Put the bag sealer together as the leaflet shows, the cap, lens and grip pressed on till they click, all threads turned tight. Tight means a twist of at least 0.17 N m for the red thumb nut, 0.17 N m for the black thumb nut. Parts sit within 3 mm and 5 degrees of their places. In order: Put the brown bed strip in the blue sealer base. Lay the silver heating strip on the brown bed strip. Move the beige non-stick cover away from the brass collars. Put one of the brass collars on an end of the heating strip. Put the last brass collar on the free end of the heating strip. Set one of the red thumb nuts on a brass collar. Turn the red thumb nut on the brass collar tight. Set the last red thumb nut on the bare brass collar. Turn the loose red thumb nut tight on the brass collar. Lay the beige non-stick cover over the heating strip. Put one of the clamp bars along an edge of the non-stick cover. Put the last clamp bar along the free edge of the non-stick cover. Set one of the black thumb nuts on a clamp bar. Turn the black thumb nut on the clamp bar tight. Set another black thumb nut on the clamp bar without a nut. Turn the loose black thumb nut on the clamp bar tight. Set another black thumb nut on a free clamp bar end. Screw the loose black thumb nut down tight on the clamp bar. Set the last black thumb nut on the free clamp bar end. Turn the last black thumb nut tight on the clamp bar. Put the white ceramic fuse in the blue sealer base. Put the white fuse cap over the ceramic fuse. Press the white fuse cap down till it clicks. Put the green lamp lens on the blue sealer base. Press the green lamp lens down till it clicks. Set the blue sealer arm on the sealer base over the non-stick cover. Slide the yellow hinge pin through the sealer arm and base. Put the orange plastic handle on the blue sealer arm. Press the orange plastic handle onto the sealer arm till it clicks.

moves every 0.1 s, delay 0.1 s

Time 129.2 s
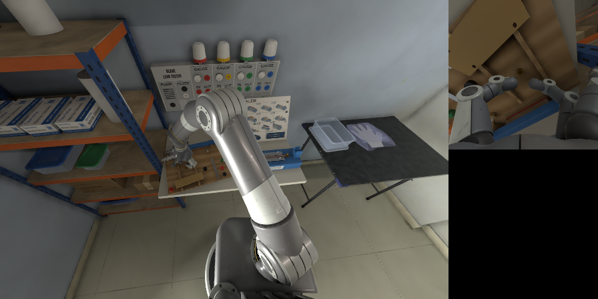C552 R439697375488599504406488533019t500478658i530624657m500520660r470625657e499558326

R500517499
R500516499
R500514500
R501510500
R501506500
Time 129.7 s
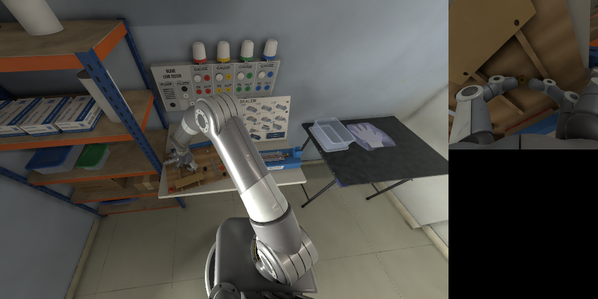C552 R440705375488599503406488533019t500478658i530624657m500520660r470625657e497563328

hold
R500501500t500504500m500496500
Rt500505500m500495500
hold
Rt500499501m500499500
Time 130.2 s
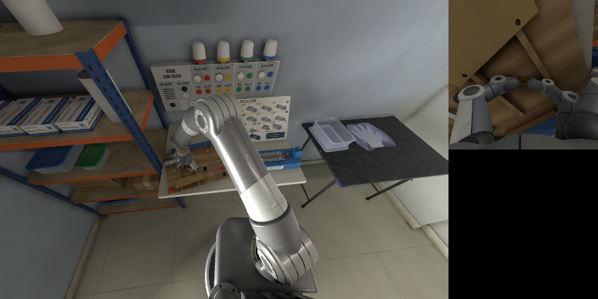C552 R440706375488599503406488533011t500482657i530624657m500516660r470625657e496563329

Rt500500499i500497503m500497499r500497502
Rt500501499i500493506m500496498r500493506
Rt500502499m500495498r500493506
Ri500492506r500492506
Ri500492506r500492506
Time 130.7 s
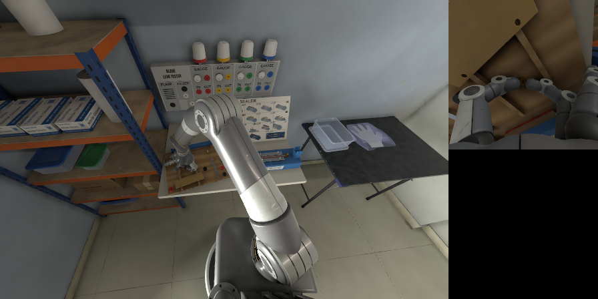C552 R440706375488599504406488533009t500482657i530617663m500514659r470617663e496563329

Rt500503500i500492506r500492506
Ri500492505r500492505
Rt500503499i500493504r500493504
hold
R500500500i500494503r500494503
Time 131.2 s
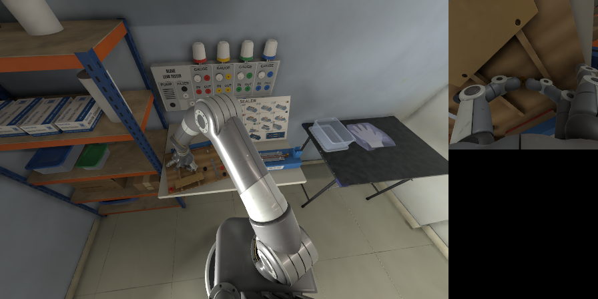C552 R440705375488599504406488533009t500482657i530606671m500514659r470605671e496563329

R500497500
R500493500i500495503r500496502
R501486500m500496499r500498501
R503479500
R508473501500502500500t500503499
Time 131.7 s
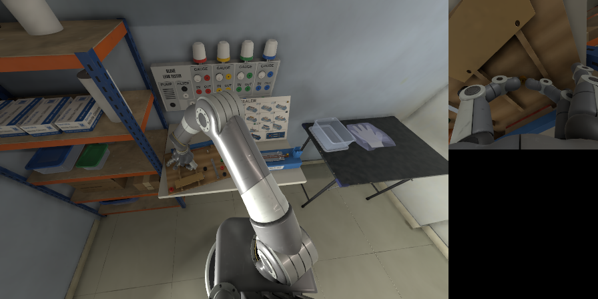C552 R440699375488599504406488533008t500483657i530600674m500514660r470601673e499559326

R514469501500503499500
R522465502499504499500
R529464502499506499500
R534465503499507498500
R538467503499508498500i500502499r500501500
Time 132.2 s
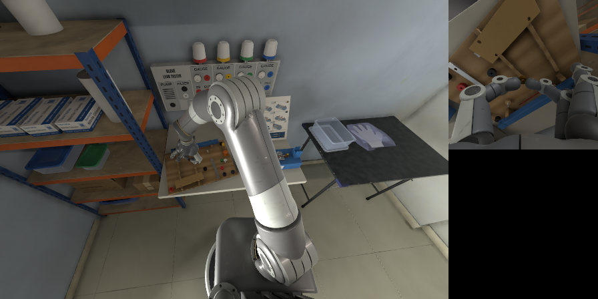C552 R453681376490599505410489542007t500483657i530600674m500514660r470601673e509545318

R540472503498508498500i500503498r500502499
R544479504498508498500i500504498m500497499r500503498
R547488504499508498500i500504498r500503498
R549494504499508498500i500503498r500504498
R551498504498508498500t500502499i500503498r500504498
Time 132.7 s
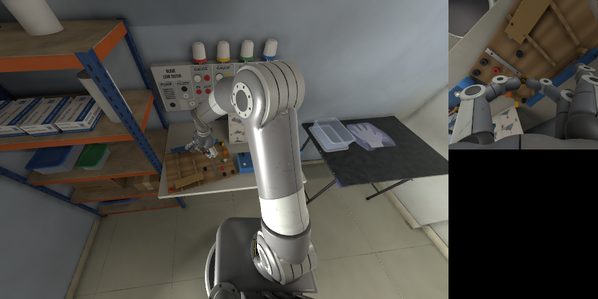C552 R478670378494600504417492556007t500483657i530605672m500514660r470604671e521537312

R552499505498508498500i500504497m500497499r500504498e514494496
R552500504499507498500i500505497m500498499r500504497
R551500504499507498500t500501500i500506497r500505497
R552501504499508499500i500506496r500506496
R552500505499508499500i500505497m500499499r500506496
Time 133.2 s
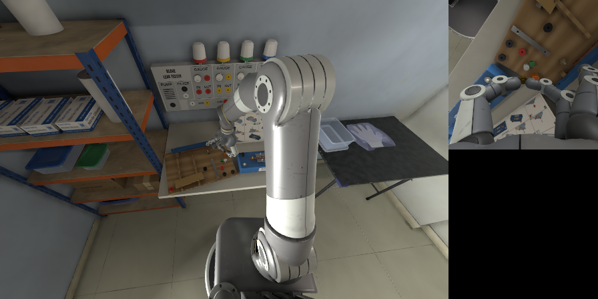C552 R508671381496600503426496567007t500483658i530613667m500514660r470612667e531534310

R552500504498508498500i500504497r500505497
R550502504498508498500i500504497r500504497
R547508504499507498500i500505496r500503498
R543513503499507498500m500498499r500503497
R535516502499506499500i500505496r500505496
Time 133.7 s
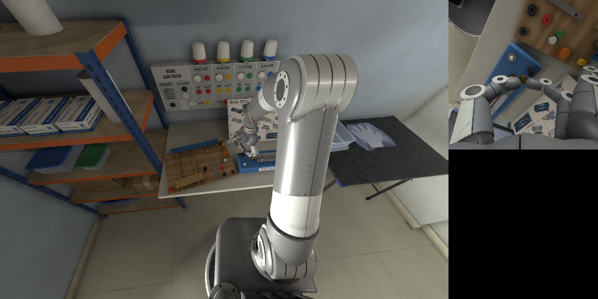C552 R535674383499600500437499578007t500483658i530619662m500514660r470616664e538535313

R525518502500504499500i500501499r500504497
R515515502500503499500r500503498
R507510500
R502504500i500499501
hold
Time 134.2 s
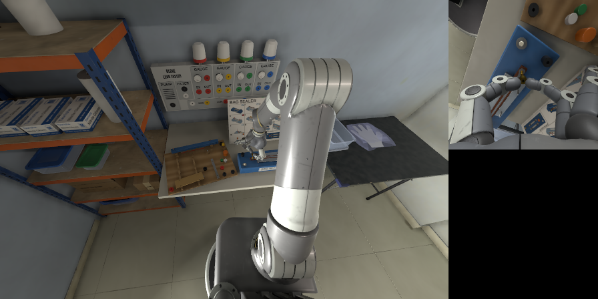C552 R543680384500600500441500581007t500483658i530620662m500514660r470618663e541538317

hold
R500502499i500500499
R501505499501500501500
R501507498
R501507498502500501500t500501499i500504497
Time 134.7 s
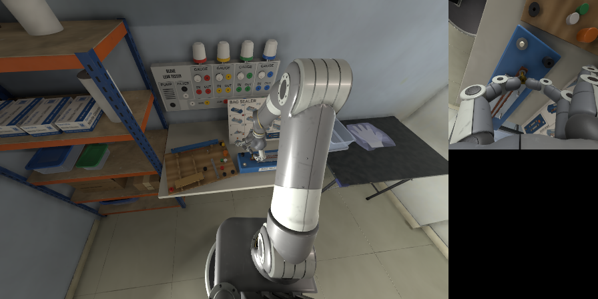C552 R543682383499600500441499580007t500483658i530615665m500514660r470618663e542539318

R500507499
R500507499
R500508500
R500508500t500502499
R500506500i500499500r500501499
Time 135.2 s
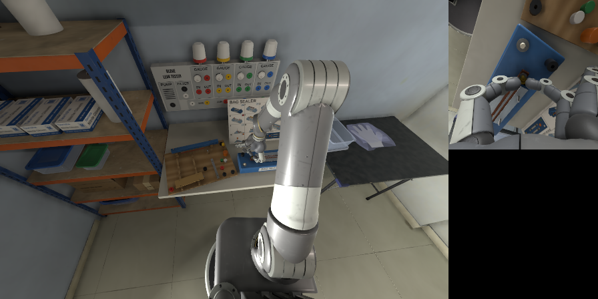C552 R543687383498600502441498581007t500483658i530620661m500514660r470618663e542540320

R500503500i500499501
R500501500
Ri500497502
Ri500499501
hold
Rt500501499i500499500r500502498
Rt500501500i500498501m500499500r500501499
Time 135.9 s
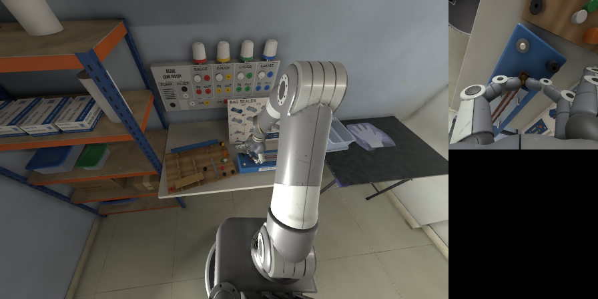C552 R543688383498600502441498580007t500483658i530617663m500514660r470615665e542541321

Rt500499500m500501500r500501500
Rt500498500m500502500
Rt500496500i500501500m500504500
Rt500493500i500504497m500508500r500506496
Ri500506495r500507494
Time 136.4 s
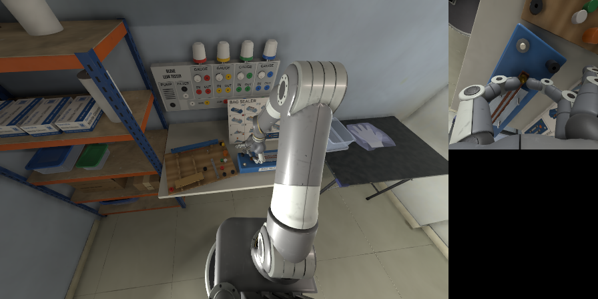C552 R543688383498600502441498580015t500480658i530619662m500518660r470617664e542541321

Rt500495500i500505496r500507494
hold
Ri500505496
Ri500503497r500505496
Rr500505496
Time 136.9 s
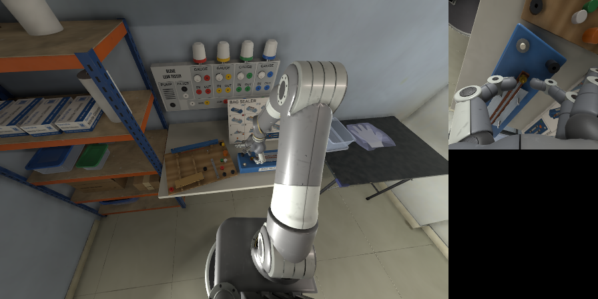C552 R543688383498600502441498580024t500475657i530623658m500523660r470621660e542541321

R500499500i500502498
R500494500
R500488500i500504496
R500486500
R500487499
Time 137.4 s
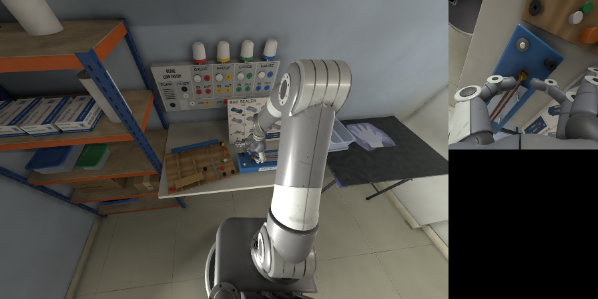C552 R543683383498600502441497580024t500475658i530622659m500523660r470623658e542539318

R500492500
Ri500503497
hold
Ri500503497
Rt500500501i500505496
Rt500493508m500508507
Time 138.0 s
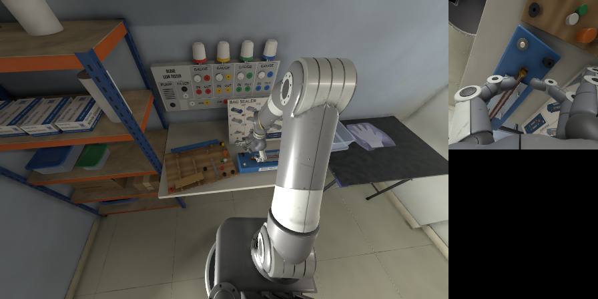C552 R543681383498600502441498580024t500475658i530621660m500523660r470623658e542538317

Rt500474518m500528517
Rt500449520i500501499m500546519
Rt500446512m500552511
Rt500461502i500499501m500536502
Rt500475496m500523497
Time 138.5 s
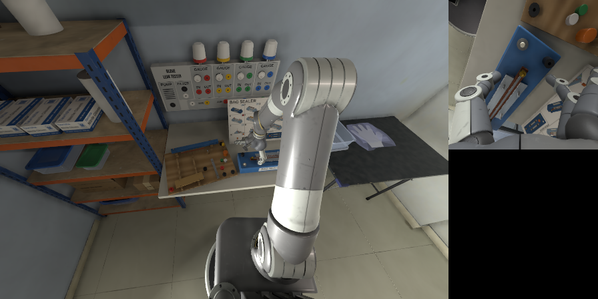C552 R543681383498600502441498580127t500425680i530625656m500575681r470623658e542538317

hold
hold
R496500498t500502499m500497499
R490501496t500512500m500489500
R482502494m500489500
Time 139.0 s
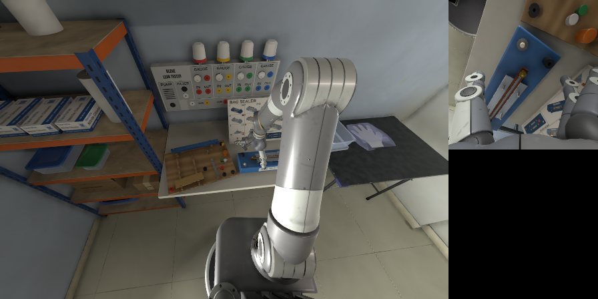C552 R541682382498600502441498581152t500410677i530625657m500587678r470623658e541537316

R475502492t500510499m500489499
R469502489500499500500t500508499m500489499
R464502486t500507499m500489499
R462503486t500506500m500488500
R462503486499499500500t500507500m500487501
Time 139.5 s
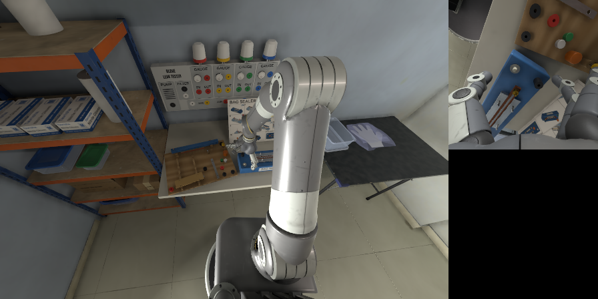C552 R525683376499600502440498580119t500425676i530625657m500568678r470623658e533536314

R463503486t500507500m500487501
R463503486500499500500t500508500m500488500
R463503486t500509500m500489500
R462503486500499500500t500509500m500488500
R462503487t500510500m500488500
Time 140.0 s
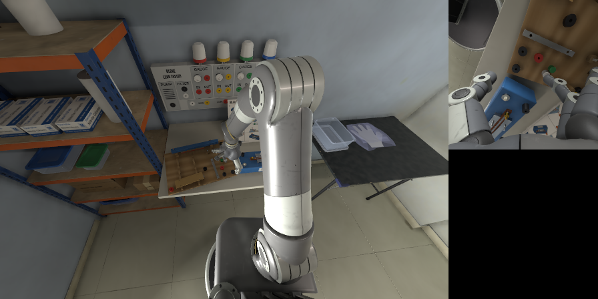C552 R504685368499600501439498579091t500435676i530625657m500550678r470623658e523536312

R462503487t500510500m500488500
R463503486499499500500t500510500m500488500
R463503486t500509500m500488500
R463503486500499501500t500511500m500494500
R463502486t500511500m500494500e479504494
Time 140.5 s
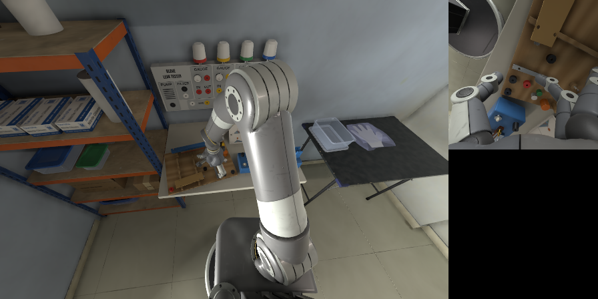C552 R483686361500600501438499578060t500448676i530625657m500532678r470623658e513538310

R462502487500499500500t500512500
R462503486t500512500
R463504486500499500500t500513500
R463503486t500502499m500497499r500501499
R463503486500499501500t500503499i500496503m500493498r500498501
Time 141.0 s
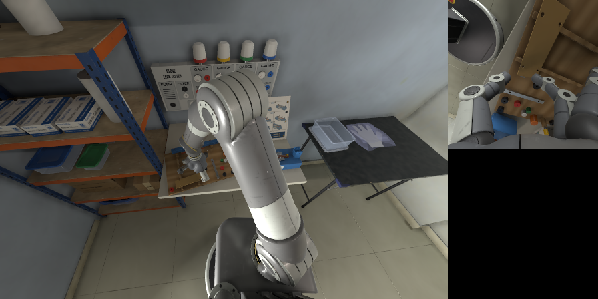C552 R462688353500600501437499577039t500465676i530625657m500527678r470623658e500541306

R462502486t500502500i500500499m500499500r500502498
R463502486500499500500t500506499i500499501m500497499r500502498
R463503486t500506499i500494505m500496499r500499500
R462503486499499500500t500501500i500501499m500503501r500504496
R464503487t500501500m500505501r500503497
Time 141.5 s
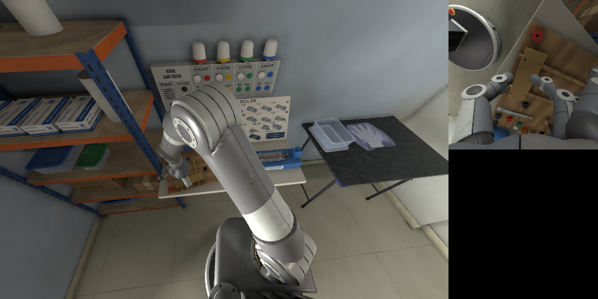C552 R441690345500600500436500576029t500470675i530620661m500522677r470618663e489546303

R468503488500499501500i500505496r500504497
R473502490
R481501493r500505496
R488500496r500505496
R495500498r500505496
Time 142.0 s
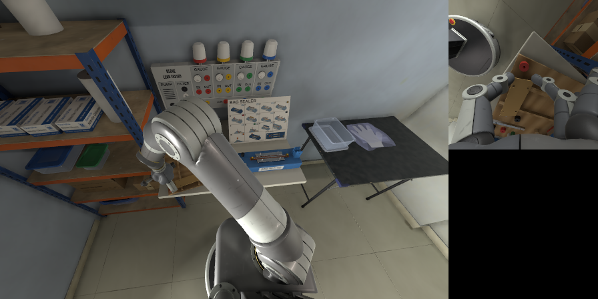C552 R426691339500600500435500576034t500470675i530625657m500527678r470621660e483550301

R499500499
hold
hold
R501502500500497500500
R501505500500494499500
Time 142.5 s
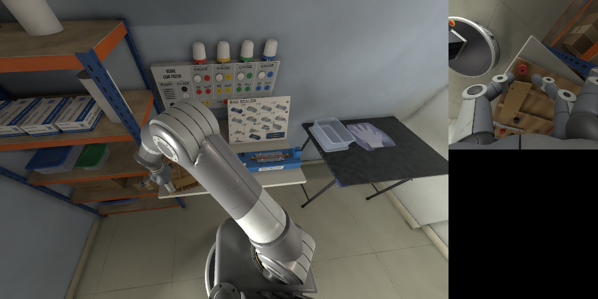C552 R425691339499600500434499575034t500470675i530625657m500527678r470625657e483551301

R501511500500494499500
R500516500500495500500
R500518500500497500500
R501517500
R500511500
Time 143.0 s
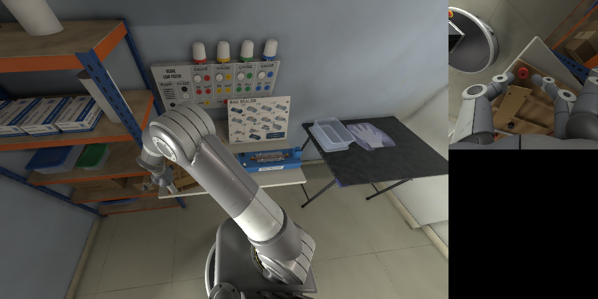C552 R425699339501600500428500569034t500470675i530625657m500527678r470625657e479555304

R500506500
R500502501
hold
Rt500503500m500497500
Rt500499500m500496500
hold
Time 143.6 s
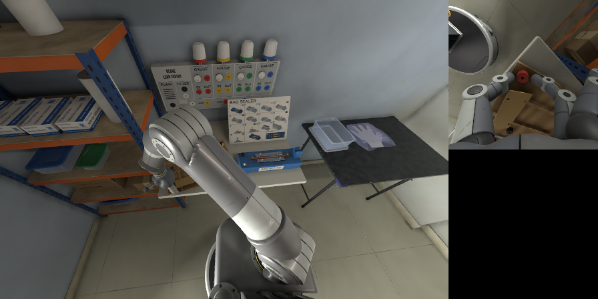C552 R425701339500600500428500569032t500470676i530625657m500525678r470625657e479556305

Rm500496500
Rm500496500
hold
Rt500501500m500499500
Rt500505499i500498502m500495498r500496503
Rt500508499i500493506m500491497r500493506
Rt500507499i500491507r500493506
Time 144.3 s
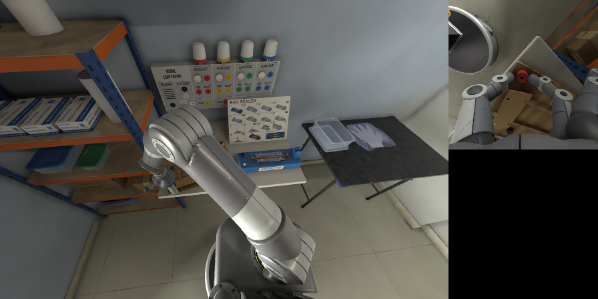C552 R426701339500600500428500569023t500470675i530623659m500517676r470621660e479556305

Rt500506498i500491507r500492506
Rt500506498i500492506m500496498r500492506
R500500500i500492505m500495499r500492506
Rt500503499i500492505m500499500r500492505
Rt500502500i500493504m500500501r500493504
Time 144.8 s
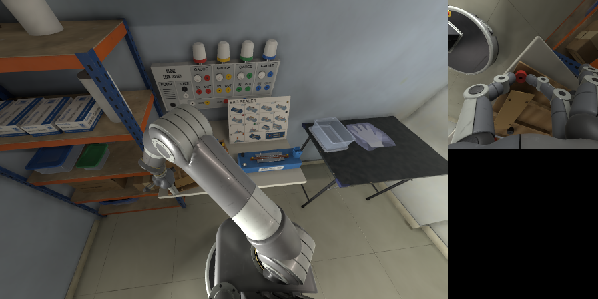C552 R425701339500600500428500569020t500473675i530609669m500516676r470610669e479556305

Ri500495503r500497502
Ri500498501m500498500r500498501
Ri500501500r500499500
Rt500503500i500502499m500497499r500500499
Rr500502499
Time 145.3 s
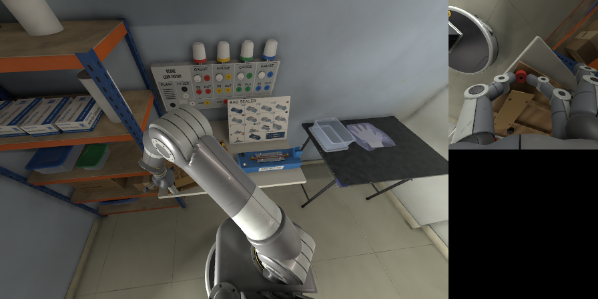C552 R425701339500600500428500569020t500473675i530606671m500516677r470605671e479556305

R500496500
R500491500i500501499m500497499
R501484500m500496499
R504478501500499500500t500503499
R510472503500498500500
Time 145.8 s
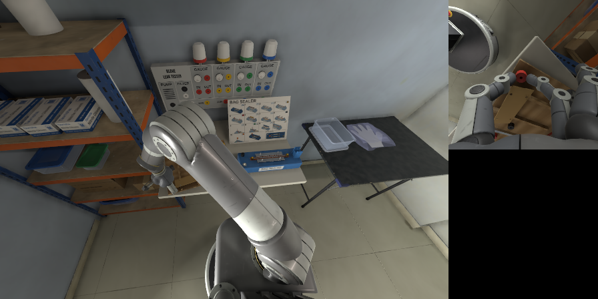C552 R426695339500600500428500569020t500473676i530607670m500516677r470607670e482552303

R516467506499497500500
R523464509499495500500
R530464512500494500500t500504499i500499501m500494498r500499500
R536468514500494499500i500497502m500493498r500497502
R541474515499493499500t500505498i500494504m500492497r500494503
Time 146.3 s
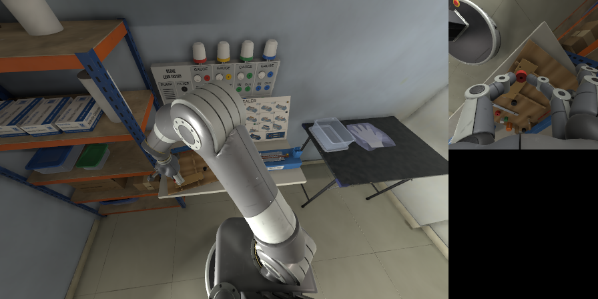C552 R440676345500600500421500562019t500473676i530606670m500516677r470606671e498539300

R544483517499493499500t500506499i500493504m500491497r500492504
R547490518500493499500t500507498i500494503m500490496
R549496518500493500500r500494503
R551499519500494500500t500507498i500496502m500489496
R552500520500493499500i500496502
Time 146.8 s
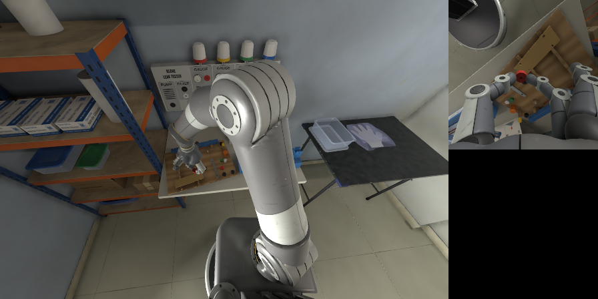C552 R467670355499600500414499550018t500474676i530598675m500515677r470597675e513533301

R551500519500493499500
R550499519500493499500
R551500519500493499500
R551500519500494499500
R551500519500494500500e516500504
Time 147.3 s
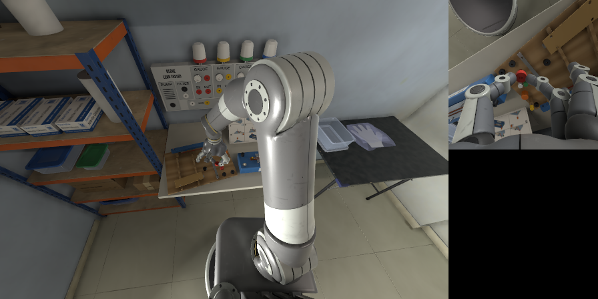C552 R495670366500600500407500538018t500474676i530595676m500515677r470596676e525531303

R551500519500493500500
R550500519500493499500
R551500519500493499500
R551500519500493499500
R549503518500493499500
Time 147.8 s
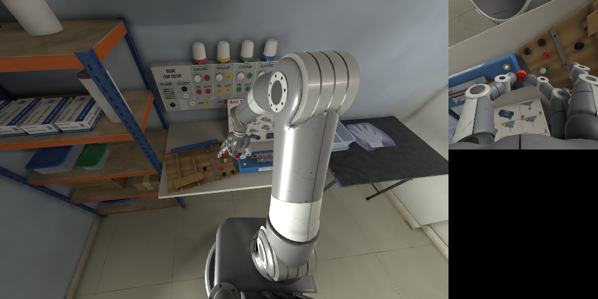C552 R524670377500600499403500525018t500474676i530595676m500515677r470596676e535532307

R545507517500494500500
R537510514501495500500
R528512510501496499500
R516511506500497499500t500506499i500499500m500491497r500499501
R507509503t500503499i500501499m500495498r500501500
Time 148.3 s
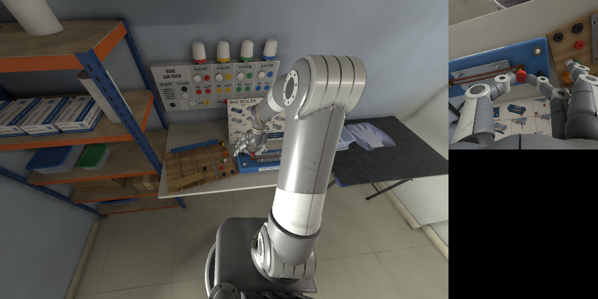C552 R542676384500600499401500515018t500474676i530595676m500515677r470596676e543536315

R503505501i500505497m500496498r500505498
R501501500501500500500t500503499i500508496r500508496
Ri500509496r500508496
Ri500507497r500506496
hold
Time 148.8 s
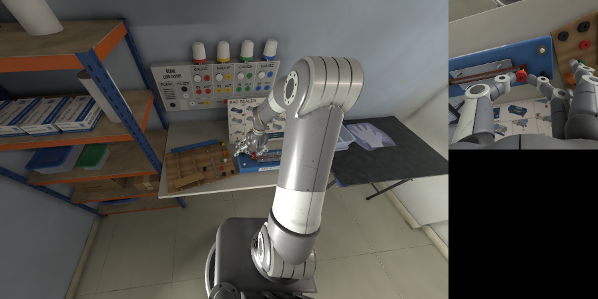C552 R543677384500600500401500515019t500473676i530605672m500516677r470604672e543537315

R499502499
R499505499i500501499r500502499
R498508499500501500500
R498509499
R498507499
